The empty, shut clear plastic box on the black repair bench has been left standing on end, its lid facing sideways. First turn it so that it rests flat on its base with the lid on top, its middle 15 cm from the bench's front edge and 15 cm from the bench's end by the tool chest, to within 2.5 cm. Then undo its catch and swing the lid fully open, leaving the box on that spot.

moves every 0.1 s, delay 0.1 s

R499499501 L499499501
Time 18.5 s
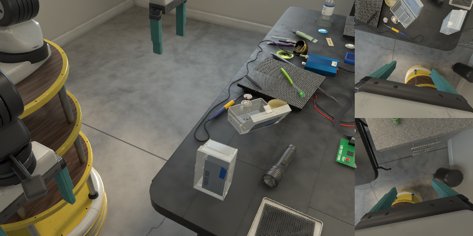C541 R445620323500600500450500414110e381514371 L498599450500600500450500414110e423499485

L499501497501502500500
L500503490503506500500
L501505483504511500500
L502506479505514500500
L503508476507515500500
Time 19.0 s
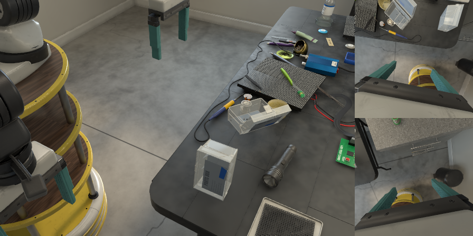C541 R445620324500600500450500414110e381514371 L499601444500600505440504420110e425500481

L503508474507516500500
L503508473507517500500
L503509474508517500500
L503509473507517500500
L504508473507518500500
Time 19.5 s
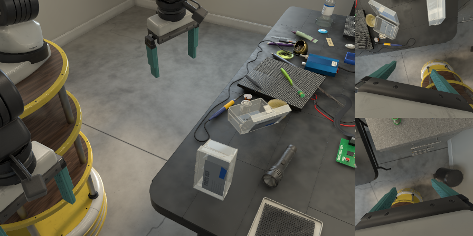C541 R445620324500600500450500414110e381514372 L501606429502598519418513444110e433507469

L504508474507518500500
L504509474507517500500
L504509474507517500500
L504509474507517500500
L504509475508517500500
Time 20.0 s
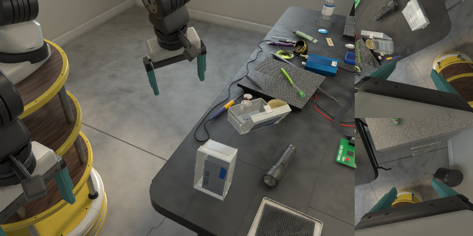C541 R445620323500600500450500414110e381514372 L504611414510595530404517477110e437517455

L504509475508517500500
L505509475507517500500
L505508475507517500500
L505509475507517500500
L506509475507517500500
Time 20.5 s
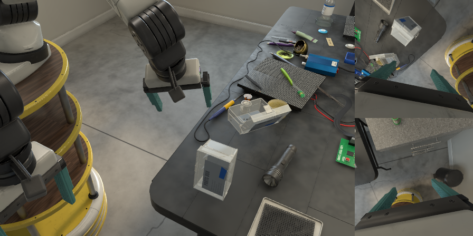C541 R445620323500600500450500414110e381514372 L508616400520590539402517512110e439529440

L506509475507518500500
L506509476507518500500
L505509476507517499500
L506510477507517499500
L506510477507517500500
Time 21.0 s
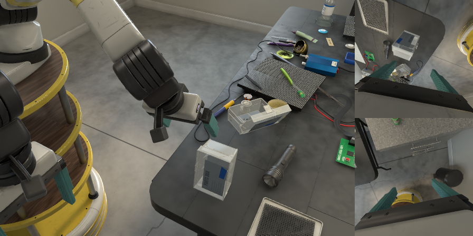C541 R445620323500600500450500414110e381514372 L511622386533584542412512545110e438542428

L506510478507517500500
L506509479506517500500
L506508482506515500500
L504507486505512500500
L503505491503509500500
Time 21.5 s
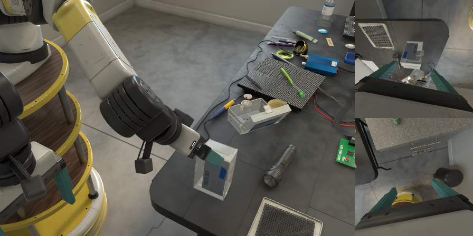C541 R445620323500600500450500414110e381514372 L515627374545579541429503571110e436555418

L502503496501505500500
L501501499501502499500
L500500500500501499500
hold
hold
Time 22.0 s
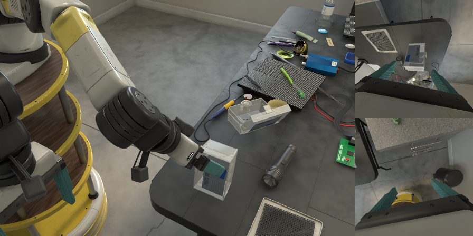C541 R445620323500600500450500414110e381514372 L516628371548578540434502576110e435559416

hold
hold
hold
L498498504
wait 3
L503506508
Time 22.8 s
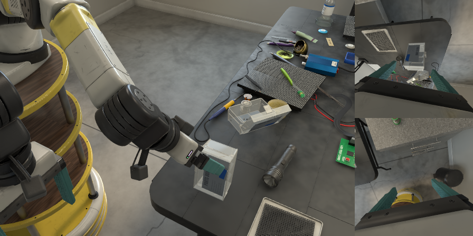C541 R445620323500600500450500414110e381514372 L516628371548578540434502575110e435557417

L507512514501499501500
L512519516
L514524516
L514524515
L513522514
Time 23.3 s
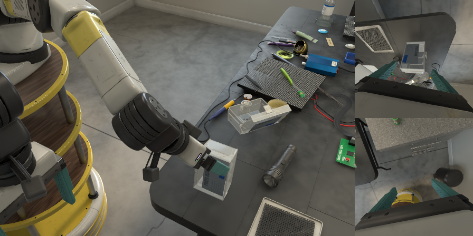C541 R445620323500600500450500414110e381514372 L521636377547578541434500575110e439560419

L510518511
L508513509
L507510507
L505509506
hold
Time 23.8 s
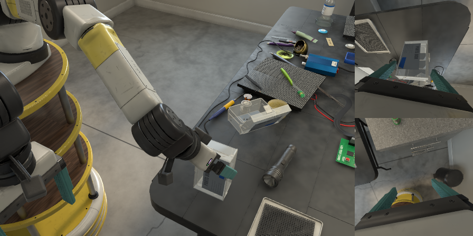C541 R445620323500600500450500414110e381514372 L527646382547578541434501575110e442565421

L500500503
hold
L499499502499500500477
hold
hold
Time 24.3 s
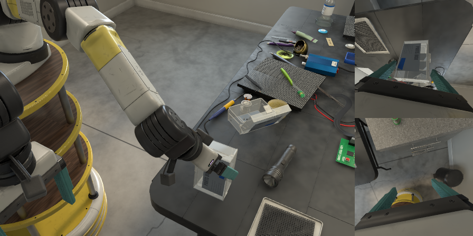C541 R445620323500600500450500414110e381514372 L528647383547578541434501575110e443565421

hold
hold
hold
hold
L499499501500500500496
hold
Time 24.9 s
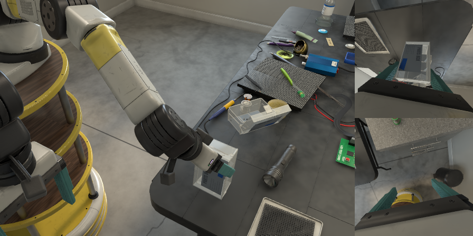C541 R445620323500600500450500414110e381514372 L528647383547579540434501575090e443565421

hold
L500499502
hold
L500496503497499501500
L500493504494498503500
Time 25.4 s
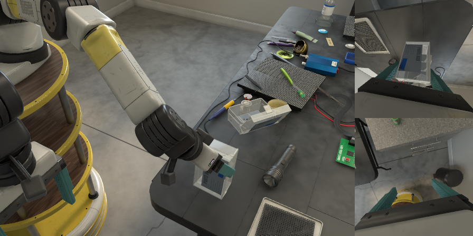C541 R445620323500600500450500414110e381514372 L528647383547579540434501575090e443565421

L501491505490498505500
L501491505487497506500
L501492507485496507500
L501495507484496507500
L501497506483496507500
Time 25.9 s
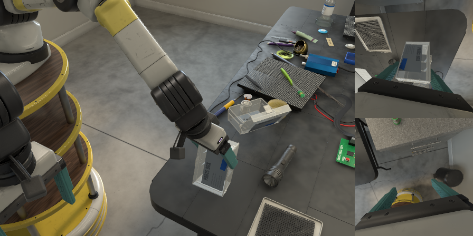C541 R445620323500600500450500414110e381514372 L529644385537590523429511569090e448554431

L501498506483497508500
L502499507483497508500
L502500507483496508500
L501502507483496508500
L501504507483496508500
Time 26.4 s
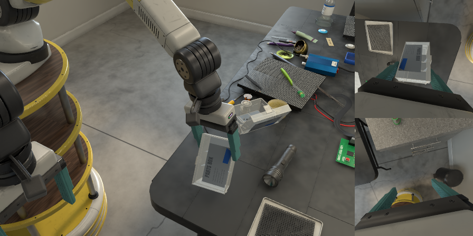C541 R445620323500600500450500414110e381514372 L530644388523597495422522558090e456545450

L501506506483496508500
L501507506483497508500
L500508506483497508500e519518539
L500509506483496508500
L500511506483496508500
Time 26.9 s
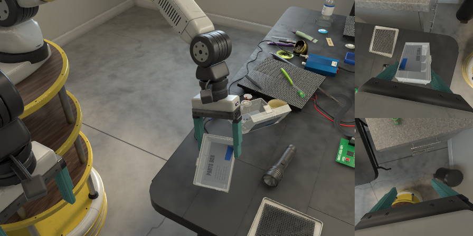C541 R445620324500600500450500414110e381514372 L531648391511593465415527545090e464548470

L500512505482496508500
L500512505482496508500
L500512505483497507500
L499511504485497506500
L499510503487497506500
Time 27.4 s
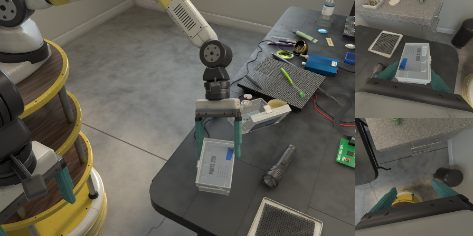C541 R445620324500600500450500414110e381514372 L531655394502578437408527529090e471562491

L499506502491498505500
L499503501494499503500
L499501500497499501500
hold
hold
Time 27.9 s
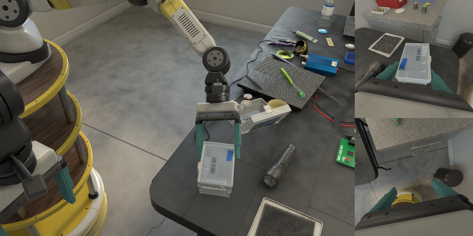C541 R445620324500600500450500414110e381514372 L531658394500569428406524523089e473574500

hold
hold
L498498500
L498498499499500500500
hold
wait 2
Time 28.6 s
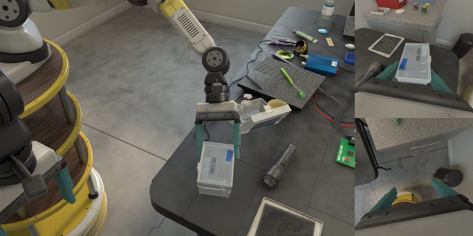C541 R445620324500600500450500414110e381514372 L531658394500569427406525523089e473574500

L499501500498500501500
L499502500496500502500
L498503501495500502500
L498504501496500502500
L498504500497500502500
L499503500499500500520
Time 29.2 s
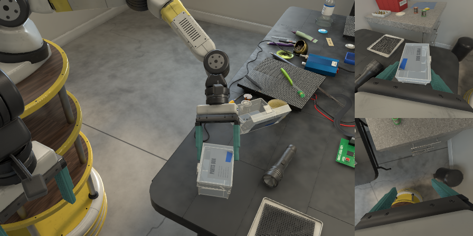C541 R445620324500600500450500414110e381514372 L531659394498564423405523522089e473579502

hold
L499500500500500500500
hold
hold
hold
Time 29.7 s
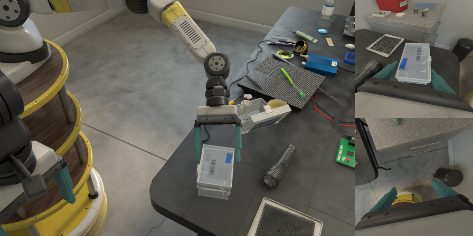C541 R445620324500600500450500414110e381514372 L531661394498563423405523521108e473581502

hold
hold
L498490501
L496481502
L493476503500496501500
L490475501500491502500
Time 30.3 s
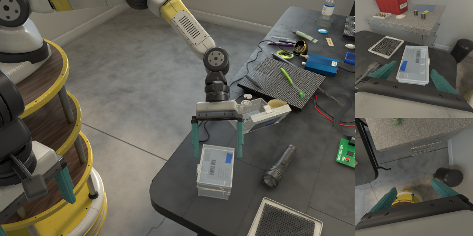C541 R445620324500600500450500414110e381514372 L530655395499563423405523520109e473578503

L489479500501486503500
L489486500501483504500
L489490499501483504500
L489491498501483504500
L488493498501483504500
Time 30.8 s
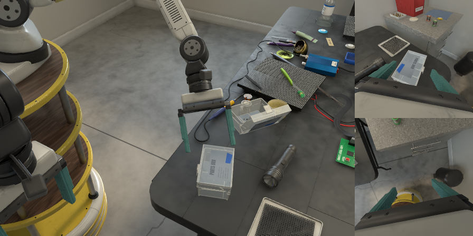C541 R445620324500600500450500414110e381514372 L525647394516565426402516493109e469559507

L487494498501482504500
L488495498502482504500
L488496498502483504460
L488498498501483504460
L488499498501482504460
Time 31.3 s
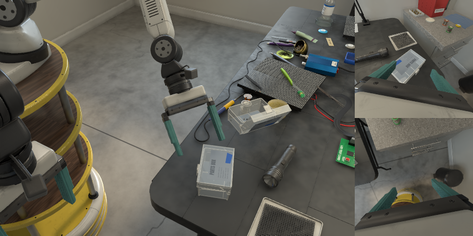C541 R445620324500600500450500414110e381514372 L518645393535568436409509460109e463540495

L488500497502482504500
L489501497502482504460
L490502498502482503460
L490503499502483503477e484489462
L491504498502483504500
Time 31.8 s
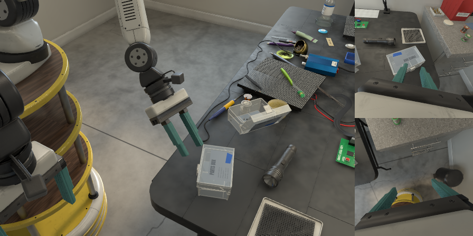C541 R445620324500600500450500414110e381514372 L513646391549573452427504432038e455528475

L492506498501482504500
L493506497501482504500
L495508498502482504500
L497508498502482504500
L498509499501482504500e486507467
